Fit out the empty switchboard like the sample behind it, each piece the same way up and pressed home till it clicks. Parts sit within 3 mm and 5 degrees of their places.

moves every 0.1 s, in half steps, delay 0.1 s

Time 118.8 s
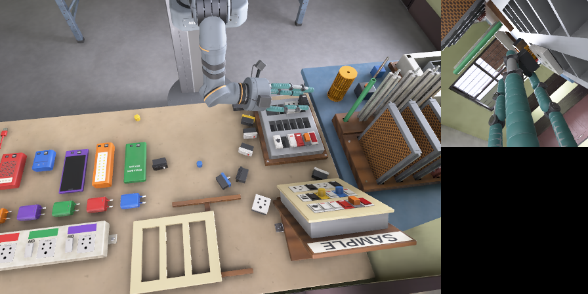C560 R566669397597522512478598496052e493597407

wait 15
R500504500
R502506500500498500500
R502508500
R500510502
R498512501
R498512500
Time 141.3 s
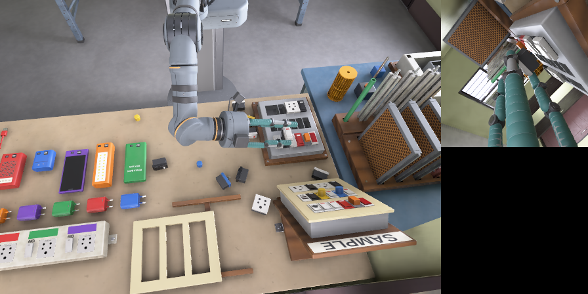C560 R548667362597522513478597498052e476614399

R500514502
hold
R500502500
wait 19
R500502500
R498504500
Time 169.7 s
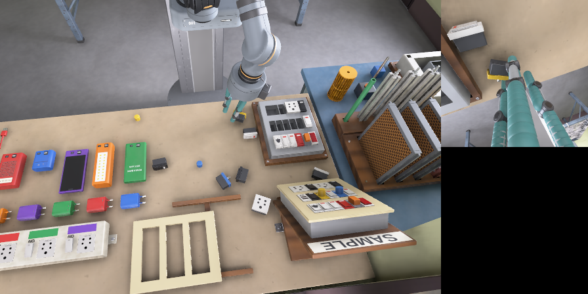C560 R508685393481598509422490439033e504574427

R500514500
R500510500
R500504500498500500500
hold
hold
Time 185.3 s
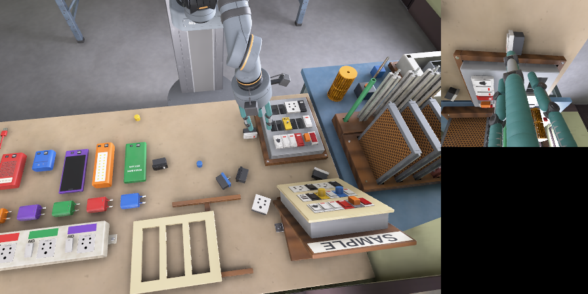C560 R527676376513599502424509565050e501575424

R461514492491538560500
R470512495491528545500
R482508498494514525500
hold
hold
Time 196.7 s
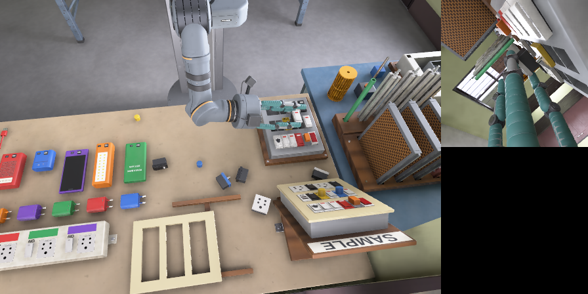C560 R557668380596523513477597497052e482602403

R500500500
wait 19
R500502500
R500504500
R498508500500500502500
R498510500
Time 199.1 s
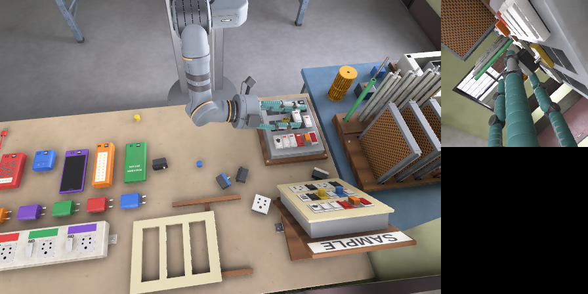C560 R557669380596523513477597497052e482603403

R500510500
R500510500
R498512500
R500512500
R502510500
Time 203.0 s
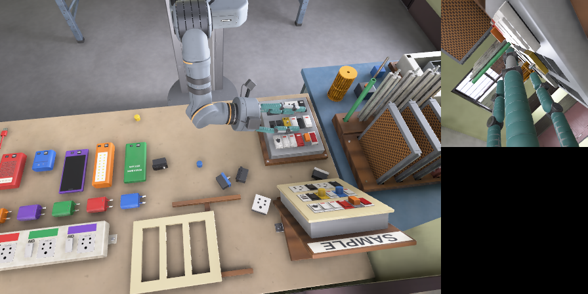C560 R556670379596525512475597495057e482601403

R467492465440490526500
R459496459425484535500
R454500454420476542500
R454506454423470545500
R454512454427466546500
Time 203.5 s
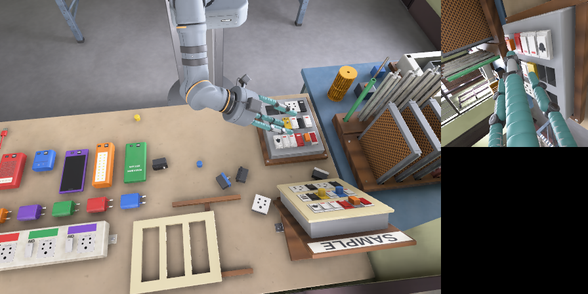C560 R546668369582557500456563436050e481585412

R454514454432462549500
R454514454438456552500
R454514454443452554500
R452516453449448557500
R450516453454446561500
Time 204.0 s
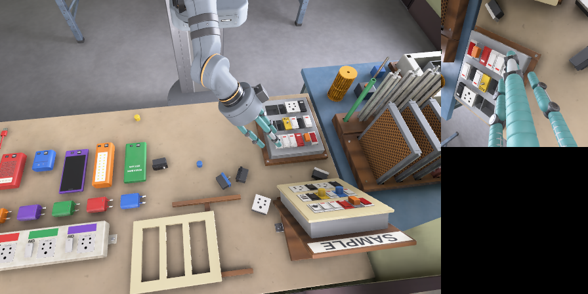C560 R532672356551585484478495403050e486579418

R450516453460444562500
R449518454468442564500
R449518454475440568500
R451516455481442567500
R458516463487452559500
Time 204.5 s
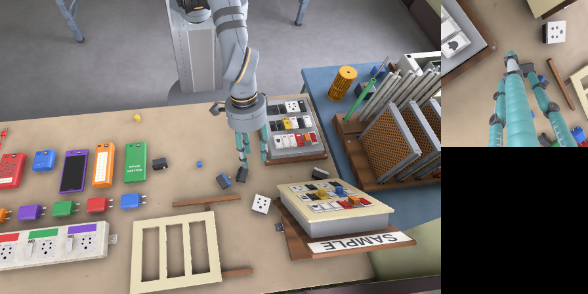C560 R519675343509596472544471415050e498583416

R467514473493464544500
R481510487498482526500
R490506498500496510500
hold
hold
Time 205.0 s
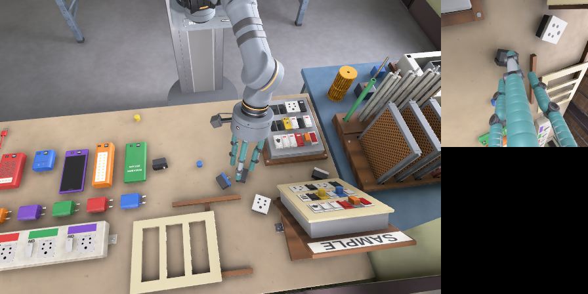C560 R513677338490594467568483429050e502587414

hold
hold
hold
R501502502
hold
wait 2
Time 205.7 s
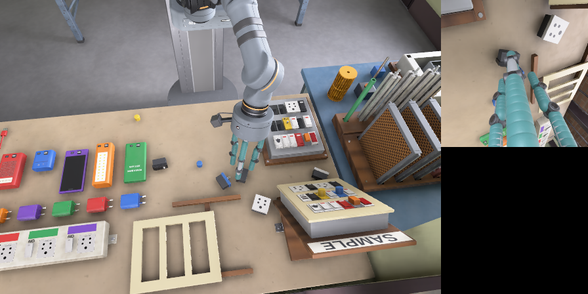C560 R513678339490594468568483429050e503587414

R503516488500498500500
R505530479500496500500
R505540481
R503536488
R501524496
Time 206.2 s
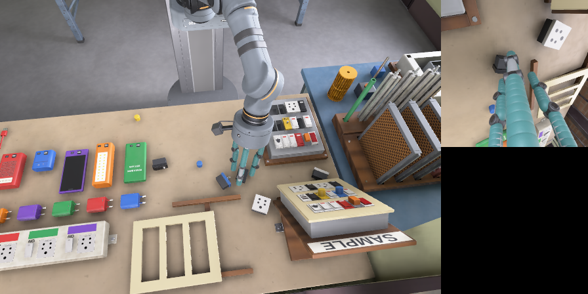C560 R514684335490594468569483430050e504594411

R500512498498498500477
hold
R500502500500500500500
hold
hold
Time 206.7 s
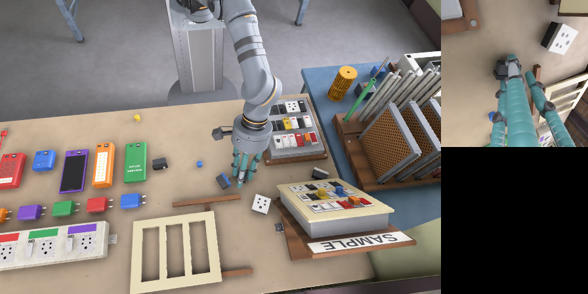C560 R514687335490594467569483430038e504594410

hold
R500488500
R499474504500504500500
R500474525502518499500
R502484550502538499500
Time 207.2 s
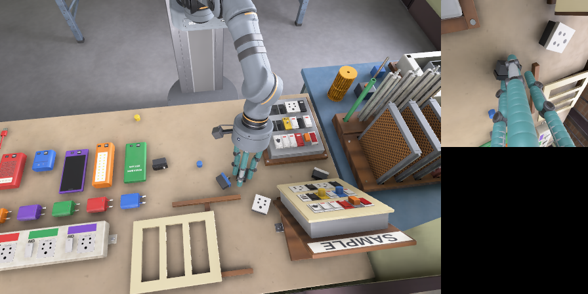C560 R514683336490594468567483428036e504591412

R502494577502558500500
R502500593501570502500
R502506583501564502500
R501514564500550502500
R500518535500528502500
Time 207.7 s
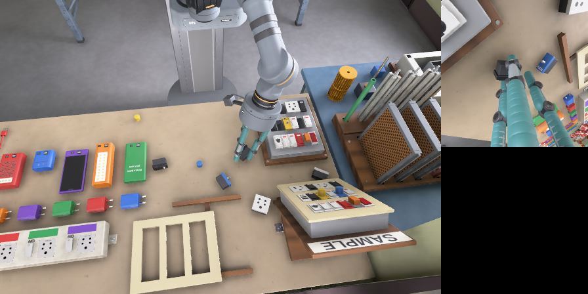C560 R515683356475594477522482404036e512585420

R499518512
R500516502502502500500
R500510500
R500504500
hold
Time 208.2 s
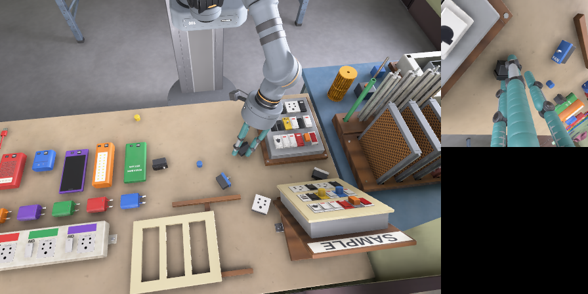C560 R515687359473594480514483402036e513586419

hold
hold
hold
R500498500
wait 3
R500498500500500500512
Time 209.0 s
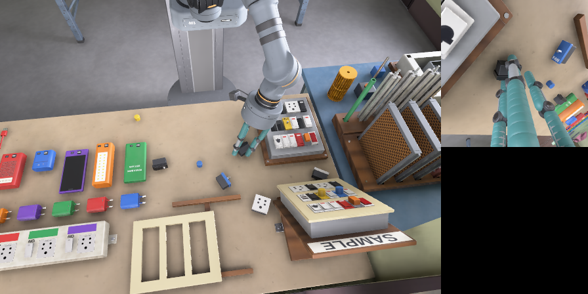C560 R515687359473594480514483402036e513586419

hold
hold
hold
hold
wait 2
R500478500
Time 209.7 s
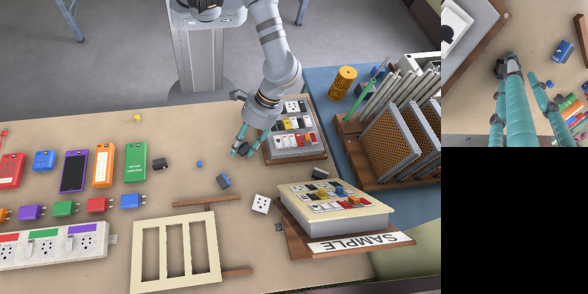C560 R515686359473594480514483402048e513586419

R500460500500496498518
R499464506506484491500
R494482515514470485500
R493490521520452478500
R491492527519440472500
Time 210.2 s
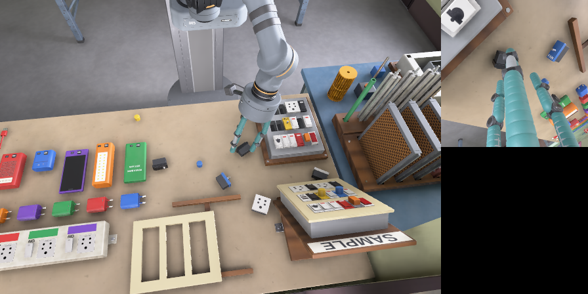C560 R515680361483597482529488405066e504579422

R492494525515444471500
R496496517510458476500
R500500508505476487500
hold
hold
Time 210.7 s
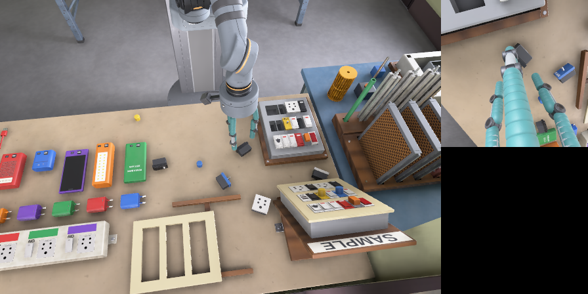C560 R513678365507599490560488421066e493576422

hold
R498516500
R500530500
R500538500500498498500
R500536500
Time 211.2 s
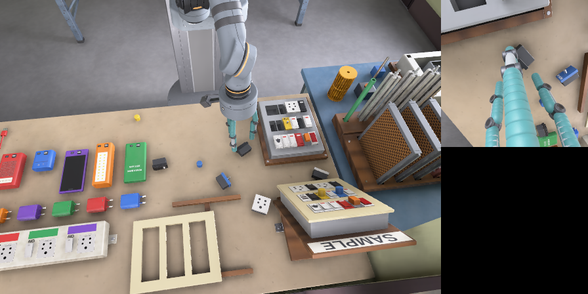C560 R513683365507599490560488421066e493578420

R500524500500500500500
R500512500500500500477
R500504500
R500502500
hold
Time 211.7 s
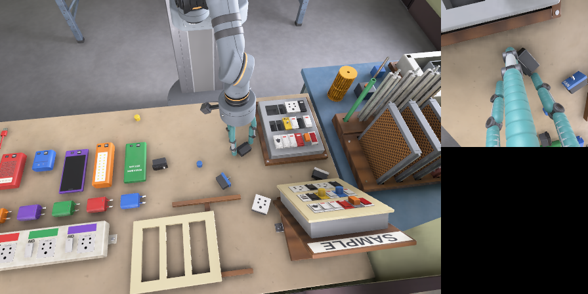C560 R513688365508599491561488421056e493580418

hold
hold
hold
hold
hold
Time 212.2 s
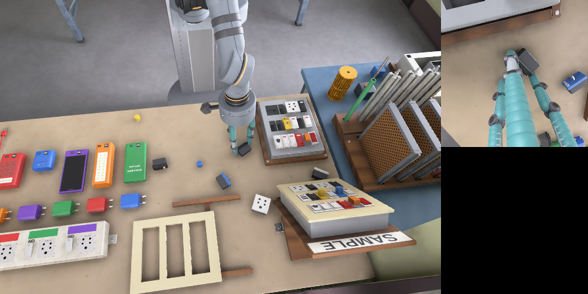C560 R513688365508599490561488421052e493580418

hold
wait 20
R500488500
R501476502500504498500
R510470509505518489500
R522472520510534476500
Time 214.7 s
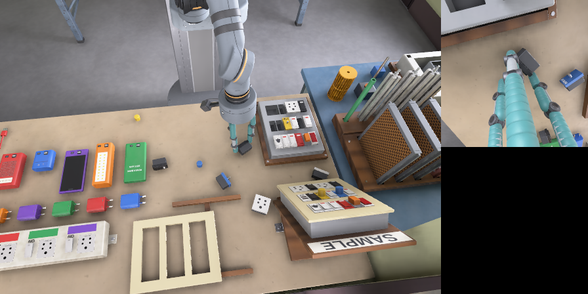C560 R514683366511599491555487418052e492578420

R534474529517554463500
R543472535526566453500
R547468536533572449500
R547466536540570448500
R546466538547566450500
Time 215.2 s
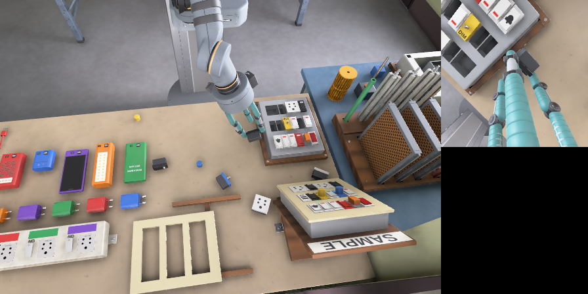C560 R525676375547588497495500400052e482574423

R546466538555564452500
R547466536561560453500
R547470536565554454500
R544482538570548458500
R542492537574544459500
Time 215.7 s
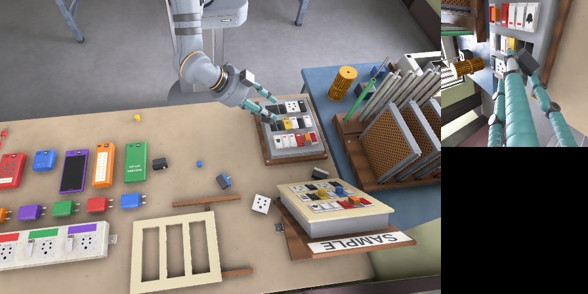C560 R538668386580560506459561432052e476578418

R544498538578538460500
R543502535578530462500
R534506531567520469500
R523508522551512478500
R513506514528506486500
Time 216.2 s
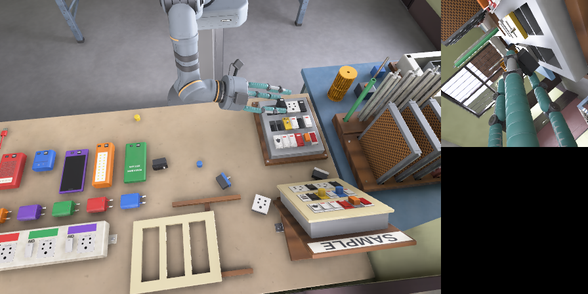C560 R548669394596526511474596494052e476594406

hold
hold
hold
hold
hold
hold
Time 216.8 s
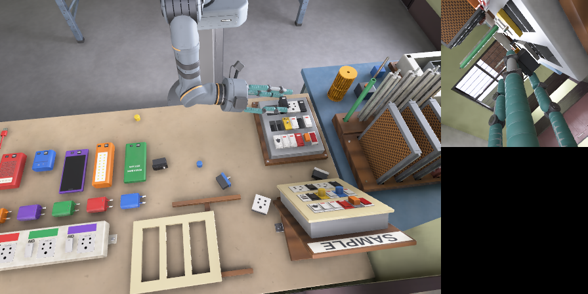C560 R549669395597524511476597498052e476596405

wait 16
R502504500
R502506500
R502510500
R500510500
R500512500
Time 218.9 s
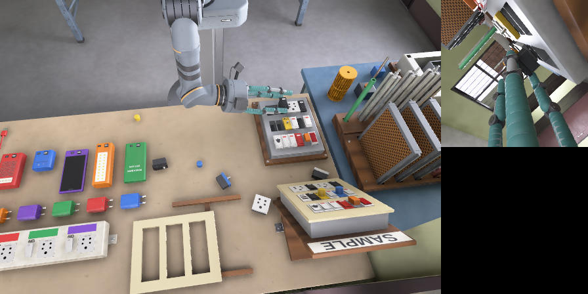C560 R549671395597524511477597498052e477597405

R500510500
R500510500
R502508499
R502510499
R500510500
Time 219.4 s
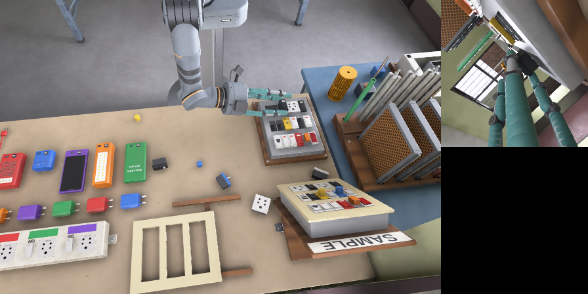C560 R549674395597524511476597498052e477600404

hold
R498502500
hold
hold
R500500500
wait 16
R500502500500500500510
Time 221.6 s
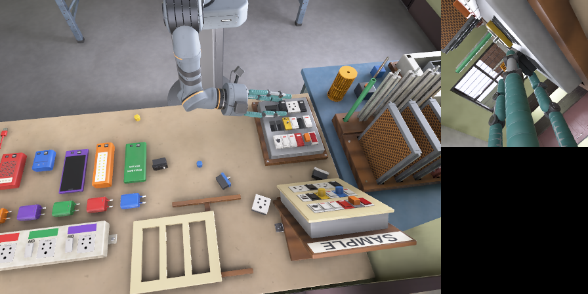C560 R549674395597524511476597498052e477600403

R500502500500500500507
hold
hold
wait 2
R500482500
R497464495498500501488
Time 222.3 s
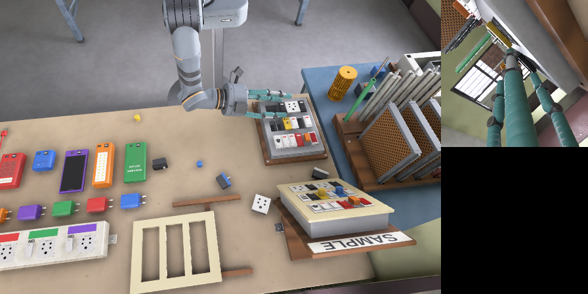C560 R549674395597524511476597498059e477599404

R485472478487500509500
R468490453472500520500
R453500424457496533500
R441504407447494540500
R435506397443492546500
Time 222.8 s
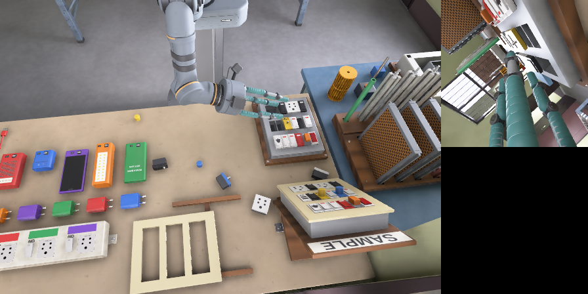C560 R541670383590543505460588474047e473586411

R433508395444488550500
R435510397448484553500
R435514397452482554500
R435516397455478555500
R433518395457474557500
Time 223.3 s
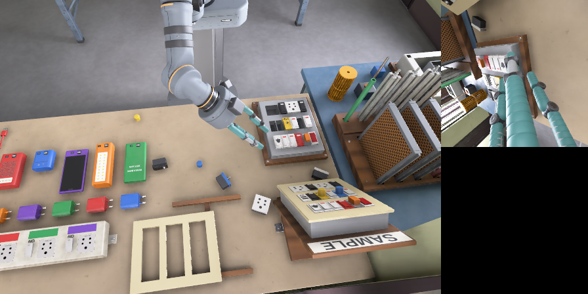C560 R522672355561578487436539434047e476583413

R431520396463472559500
R436522402467472558500
R445522416475476551500
R460520438484482539500
R478512466490490522500
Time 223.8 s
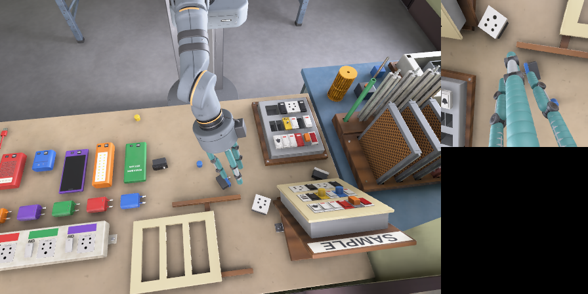C560 R505677330524593473449488415047e483594406

hold
hold
hold
hold
hold
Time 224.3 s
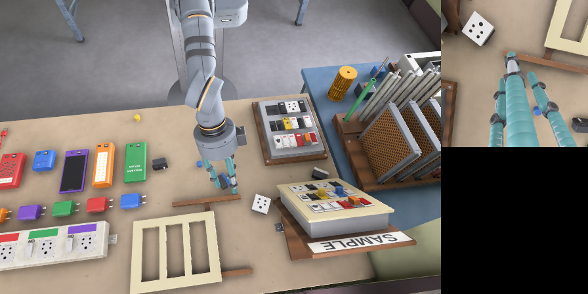C560 R504678327519594471452483414047e484595406

R501502502
R501504502
hold
hold
hold
R500514500
